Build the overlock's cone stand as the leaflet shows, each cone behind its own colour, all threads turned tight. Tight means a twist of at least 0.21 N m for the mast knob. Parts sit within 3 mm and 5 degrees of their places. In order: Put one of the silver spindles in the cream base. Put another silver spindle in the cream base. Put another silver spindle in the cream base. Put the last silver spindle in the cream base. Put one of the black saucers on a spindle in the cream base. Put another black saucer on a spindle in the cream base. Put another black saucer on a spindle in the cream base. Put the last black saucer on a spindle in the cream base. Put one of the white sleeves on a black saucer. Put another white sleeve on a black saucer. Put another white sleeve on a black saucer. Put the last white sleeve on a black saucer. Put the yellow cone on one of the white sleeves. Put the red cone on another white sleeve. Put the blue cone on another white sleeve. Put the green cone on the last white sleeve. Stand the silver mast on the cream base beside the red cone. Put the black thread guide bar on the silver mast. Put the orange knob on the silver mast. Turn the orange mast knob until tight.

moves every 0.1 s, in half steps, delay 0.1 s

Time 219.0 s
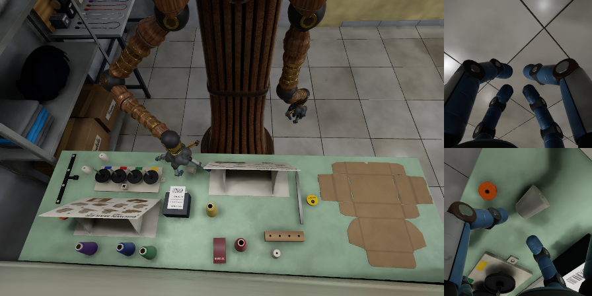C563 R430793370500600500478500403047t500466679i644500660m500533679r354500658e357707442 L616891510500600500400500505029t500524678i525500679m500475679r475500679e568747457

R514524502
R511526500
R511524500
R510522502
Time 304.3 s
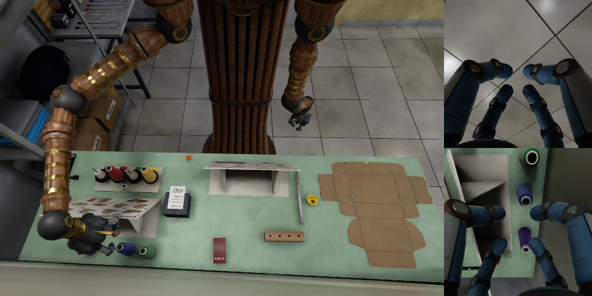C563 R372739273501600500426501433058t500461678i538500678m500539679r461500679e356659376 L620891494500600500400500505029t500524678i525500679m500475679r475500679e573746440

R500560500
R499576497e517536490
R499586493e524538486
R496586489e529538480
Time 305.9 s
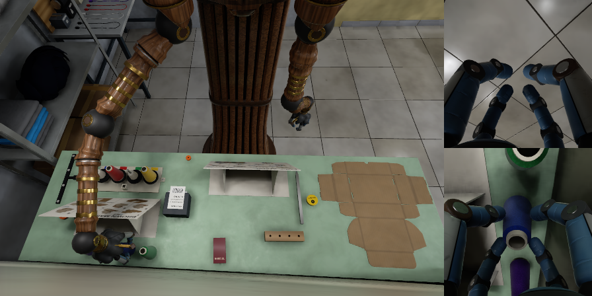C563 R368785268501600500426501433058t500461678i538500678m500539679r461500679e373680366 L620891494500600500400500505029t500524678i525500679m500475679r475500679e572747440

R503496503t500502500i498500500m500498500r503500500
R502496505t500507500i493500500m500492500r508500500
Rt500511500i489500500m500488500r512500500
Rt500505500i496500500m500495500r504500500
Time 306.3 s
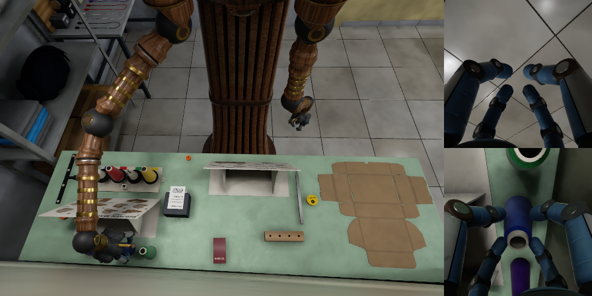C563 R369784268500600500426501433054t500464678i537500678m500537679r464500679e372680367 L620891494500600500400500505029t500524678i525500679m500475679r475500679e572747440

Rt500506498i490500496m500490496r510500496
Rt500513493i479500489m500479489r521500489
Rt500522488i468500481m500468481r533500481
R504496502t500522488i468500481m500469481r532501480
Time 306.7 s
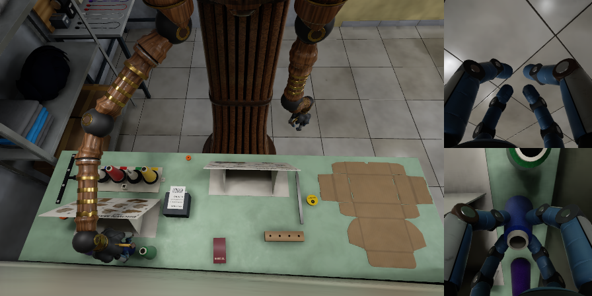C563 R368785268501600500426501433036t500472677i528500677m500527677r473499677e372680367 L620891494500600500400500505029t500524678i525500679m500475679r475500679e572747440

hold
R503492503r531501481
R504472506m501470482
R506446511
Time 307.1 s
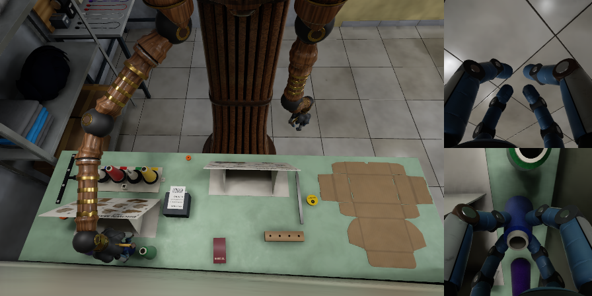C563 R369784268501600500426501433035t500473677i528500677m500527677r473500677e372680367 L620891494500600500400500505029t500524678i525500679m500475679r475500679e572747440

R508420517
R510402517e459456523
R509398519e461450518
R510404517e469454515
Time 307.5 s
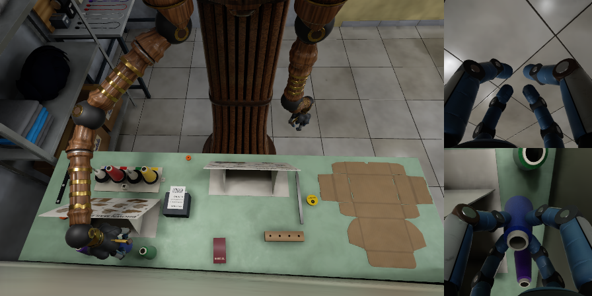C563 R370766271500600499426500433035t500473677i528500677m500527677r473500677e361670374 L620891494500600500400500505029t500524678i525500679m500475679r475500679e572747440

R509426515
R507446510
R502450505
R498440505500498500500
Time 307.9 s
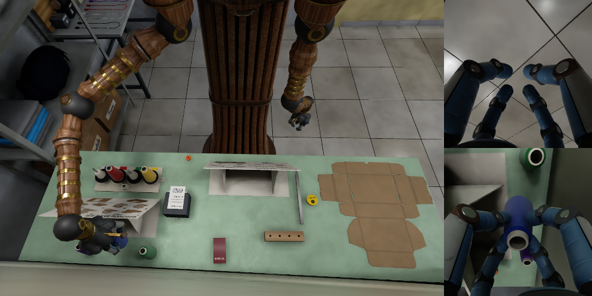C563 R372751274500600500426500433035t500473677i528500677m500527677r473500677e357665377 L620891494500600500400500505029t500524678i525500679m500475679r475500679e572747440

R490420509500494500500e483456503
R485402513503492499500e482446507
R475394517500488500500e479448513
R467398525500484500500e477448518
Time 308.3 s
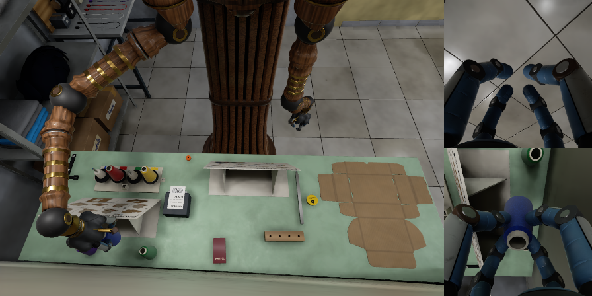C563 R368733276500600500429500429035t500473677i528500677m500527677r473500677e352654380 L620891494500600500400500505029t500524678i525500679m500475679r475500679e573746440

R456408535503478499500e475452533
R449422545503470499500e473462541
R443446556500466500500e470470548
R444470563500464500500e470482557
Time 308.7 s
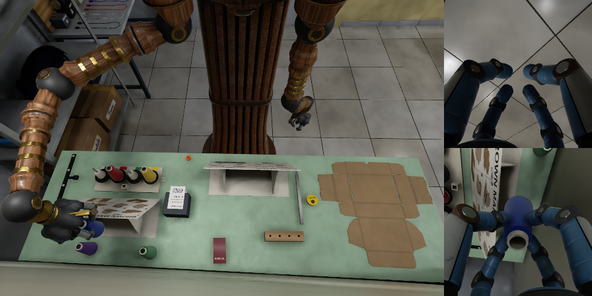C563 R359716282500600500442500419035t500473677i528500677m500527677r473500677e348647386 L620891494500600500400500505029t500524678i525500679m500475679r475500679e573746440

R447484566500464500500e472492562
R452494568502464501500e476496559
R457506573502462501500e478504565 L502502501
R460512574501462498500e480510570
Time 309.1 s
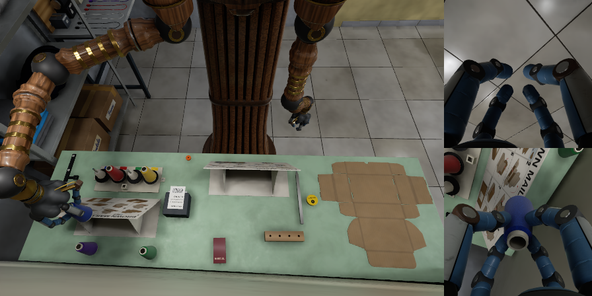C563 R346713299500600500471500404035t500473677i528500677m500527677r473500677e340645405 L620891494500600500400500505029t500524678i525500679m500475679r475500679e572747440

R461520577501464498500e483512569
R465530579502464501500e485514572
R467534579502464501500e489516569
R470534578500464500500e492516573
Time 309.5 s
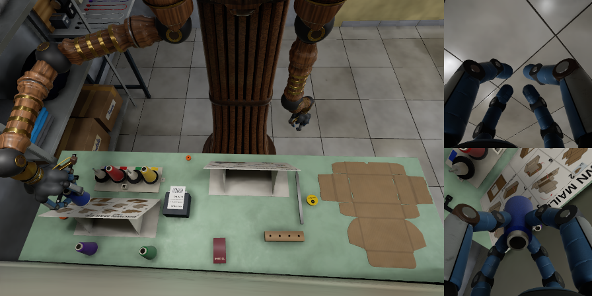C563 R337719315500600500499500400035t500473677i528500677m500527677r473500677e336648422 L620891494500600500400500505029t500524678i525500679m500475679r475500679e573747440

R471536579500464500500e495516576
R472538582502464501500e497516575
R470536583502464501500e501518572
R471536581500464500500i469498482m502470482e503516571
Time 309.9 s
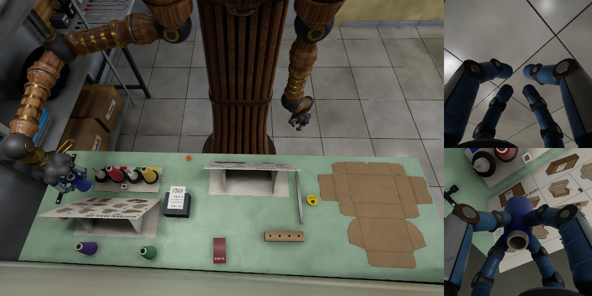C563 R330728333500600500528500404035t500473677i528500677m500527677r473500677e335652439 L620891494500600500400500505029t500524678i525500679m500475679r475500679e573747440

R471536581501464498500e505510568
R468536578500464500500e508510567
R468534573500464500500e509510563
R470532568500468500500e510508557
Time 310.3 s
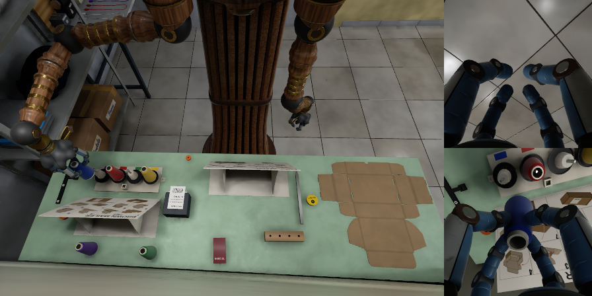C563 R322736350500600500554500416035t500473677i528499677m500527677r474500677e337654454 L620891494500600500400500505029t500524678i525500679m500475679r475500679e573746440

R477524553502476501500
R484514532502484501500
R494504515
hold
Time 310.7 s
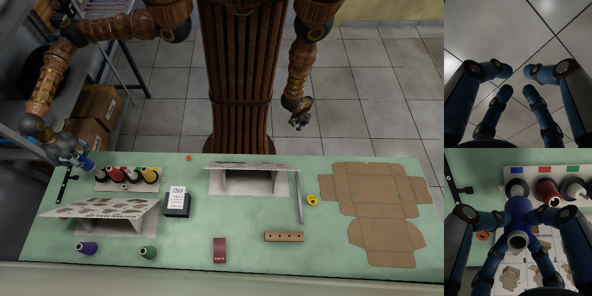C563 R317741360500600500567500426035t500473677i528499677m500527677r474500677e338655460 L620891494500600500400500505029t500524678i525500679m500475679r475500679e573747440

hold
R502498501
R502502501
R503520499
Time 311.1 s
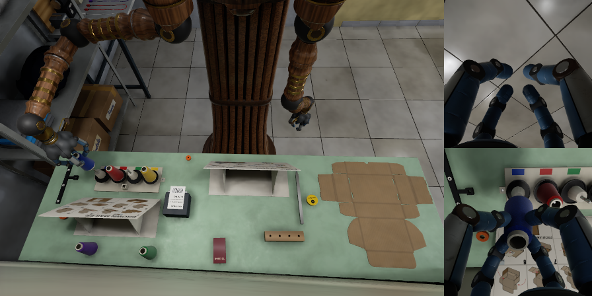C563 R317742360500600501567500426035t500473677i528499677m500527677r474500677e338655460 L620891494500600500400500505029t500524678i525500679m500475679r475500679e573747440

R503542499499498502500
R503566497501498503500
R503584497501500503500e506542481
R503588497e507540484
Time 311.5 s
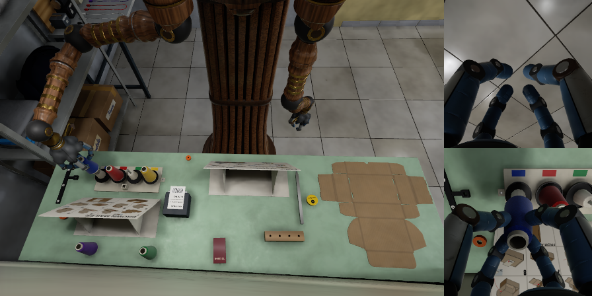C563 R317754360499600501567501426035t500473677i528499677m500527677r474500677e339660459 L620891494500600500400500505029t500524678i525500679m500475679r475500679e572747440

R503580499501500503500e509540484
R502562501e509534489
R502546501e508526492
R504534502e506520496
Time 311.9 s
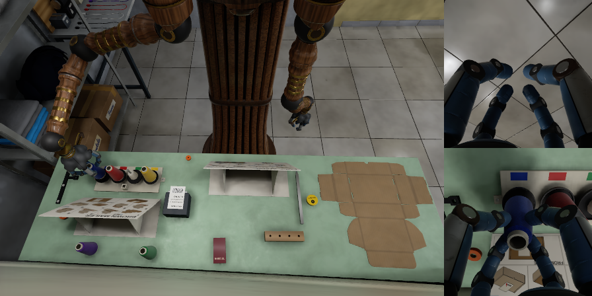C563 R317770359499600502567502426035t500473677i528499677m500527677r474500677e341669455 L620891494500600500400500505029t500524678i525500679m500475679r475500679e573746440

R504526502e505516498
R502512501e503508499
Re502504501
hold
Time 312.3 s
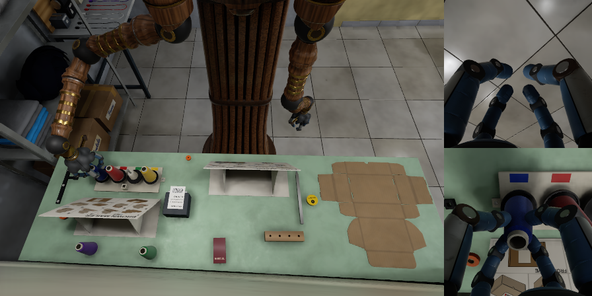C563 R317775359498600502567503426035t500473677i528499677m500527677r474500677e342672454 L620891494500600500400500505029t500524678i525500679m500475679r475500679e573746440

hold
R502500501t500516491i475500487m501477488r524501487
Rt500506497i491500496m500492496r509500496
Rt500499500i501500500m500501500r499500500
Rt500499500i501500500m500501500r499500500
Rt500498500i501500500m500501500r498500500
Rt500498500i502500500m500502500r498500500
Rt500494500i506500500m500506500r493500500
Rt500492501i509500501m500509501r491500501
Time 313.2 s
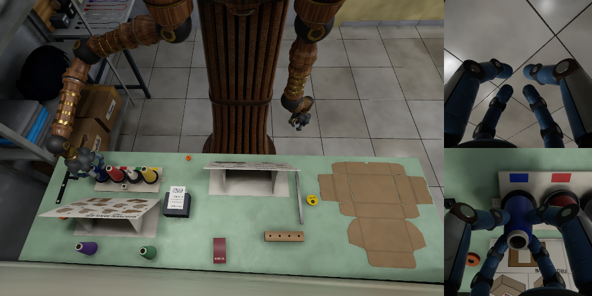C563 R317775359498600502567503426041t500469677i531499677m500529677r471500677e342673454 L620891494500600500400500505029t500524678i525500679m500475679r475500679e573746440

Rt500494501i507501501
R502496501
R502492501t500499501m500502501
R502472501
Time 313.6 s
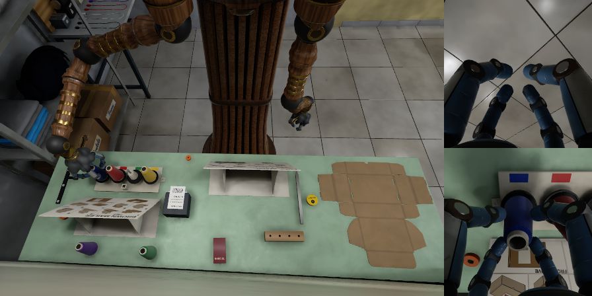C563 R317775359498600502567503426056t500462678i538500678m500538678r462500678e342673454 L620891494500600500400500505029t500524678i525500679m500475679r475500679e573746440

R502448501e491472509
R505424498500502500500e489458510
R513408490498508499500e487454505
R531412470499516497500
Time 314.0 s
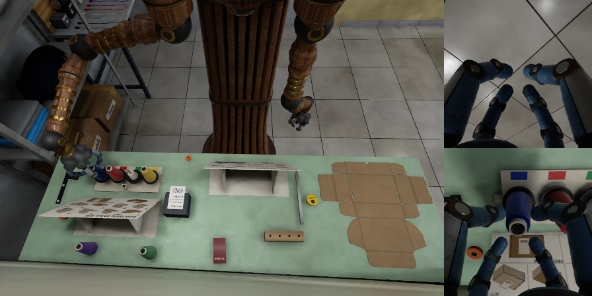C563 R318763359498600501566503425058t500462679i538500678m500539679r462500678e340664456 L620891494500600500400500505029t500524678i525500679m500475679r475500679e573746440

R548428451501526498500
R557448436501532498500
R562462429500536496500
R567468429500536496500e496504439
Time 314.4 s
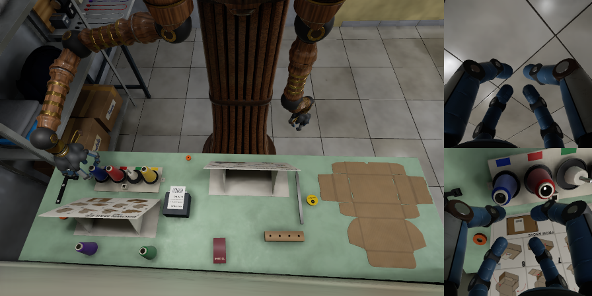C563 R328748347499600501549501413057t500462679i538500678m500539679r462500678e338662447 L620891494500600500400500505029t500524678i525500679m500475679r475500679e572747440

R566470431499536497500e497500437
R566470431497536497500e500502436
R565470432497536497500
R565468432497536497500
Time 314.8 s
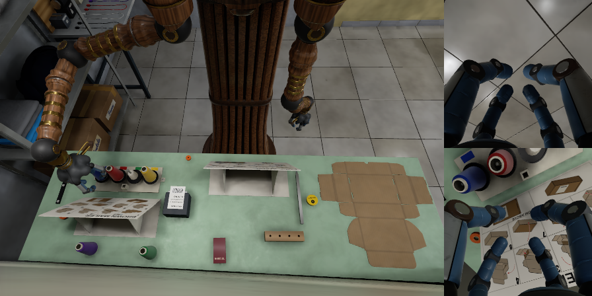C563 R341743333502600500526500403057t500462679i538500678m500539679r462500678e338662436 L620891494500600500400500505029t500524678i525500679m500475679r475500679e573746440

R565468432499536497500
R565468432498534499500
R565470433496534498500e509498434
R565474433496536498500e511498435
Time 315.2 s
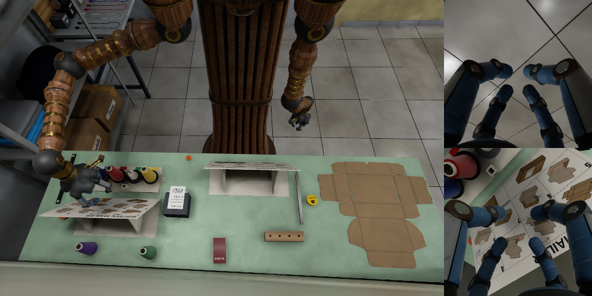C563 R357735316503600498495498400057t500462679i538500678m500539679r462500678e340663418 L620891494500600500400500505029t500524678i525500679m500475679r475500679e573746440

R565476432496536498500e517504433
R565482432496536498500e520508435
R565488433496536500500e524508432
R565492433496536500500e526506431
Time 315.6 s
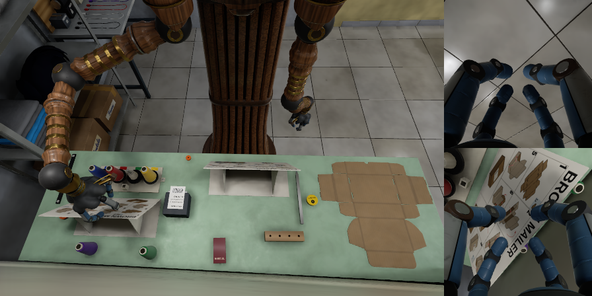C563 R371731300503600495467497406057t500462679i538500678m500539679r462500678e344664402 L620891494500600500400500505029t500524678i525500679m500475679r475500679e573746440

R567496433496536498500e529504430
R565502433496536500500
R564512434496534500500
R562528440496532500500
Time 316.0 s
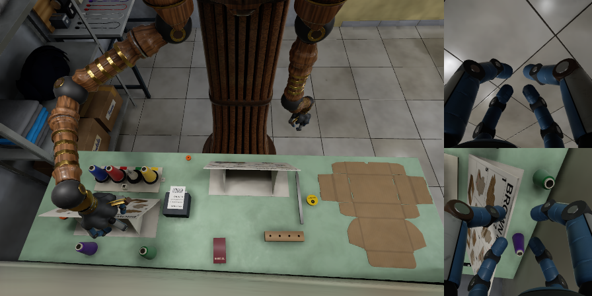C563 R385731284502600493442495419057t500462679i538500678m500539679r462500678e352666386 L620891494500600500400500505029t500524678i525500679m500475679r475500679e572747440

R555540446496530500500
R539536461496522500500
R525526478497512501500
R510512491497506501500e509504491
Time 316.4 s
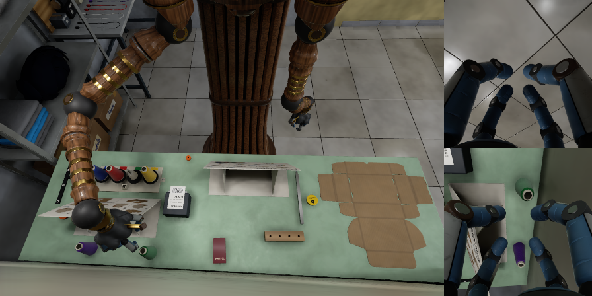C563 R395739273500600491427494432057t500462679i538500678m500539679r462500678e360671377 L620891494500600500400500505029t500524678i525500679m500475679r475500679e573746440

R504502500e501498498
hold
hold
R493522501501498498500
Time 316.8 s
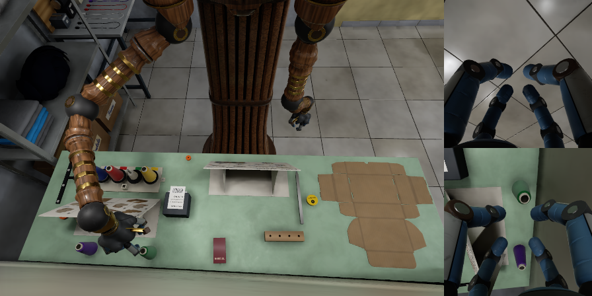C563 R396740272500600490426494433057t500462679i538500678m500539679r462500678e360671377 L620891494500600500400500505029t500524678i525500679m500475679r475500679e573746440

R486548498500500496500
R485574494500500496500e514534502
R490590489500500496500e522536494
R500596485e530540487
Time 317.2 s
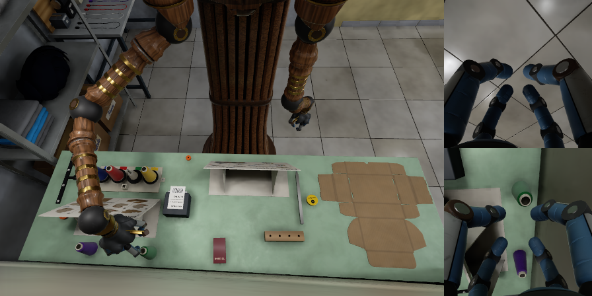C563 R393751271503600491426496433057t500462679i538500678m500539679r462500678e361675377 L620891494500600500400500505029t500524678i525500679m500475679r475500679e573746440

R506592481e535538480
R509576484
R508558488
R509550491
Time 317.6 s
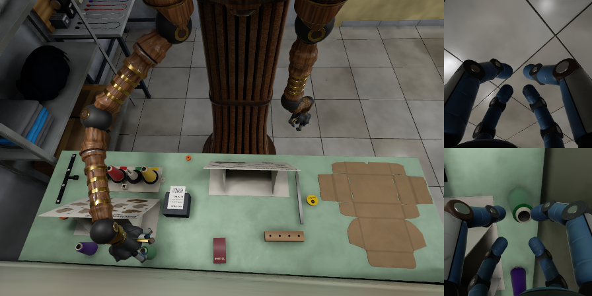C563 R394773267504600492426498433057t500462679i538500678m500539679r462500678e370685373 L620891494500600500400500505029t500524678i525500679m500475679r475500679e573746440

R507546490
R509540491
R505532493e517506486
R503518497
